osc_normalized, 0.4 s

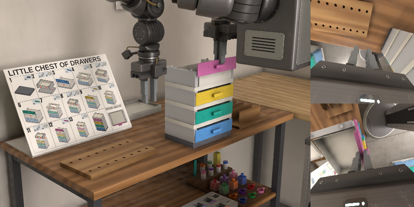R 303 6 1068, 0 0 -100, -100 9 0, 9. L 393 254 968, 0 0 -100, -7 -100 0, 24. Camera -587 1286 1361, 65 -71 -28, -74 -68 0

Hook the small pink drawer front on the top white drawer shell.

[0.038, 0.002, -0.047, 0.000, 0.000, 0.028, 1.00, 0.000, 0.000, 0.000, 0.000, 0.000, 0.000, 0.57]
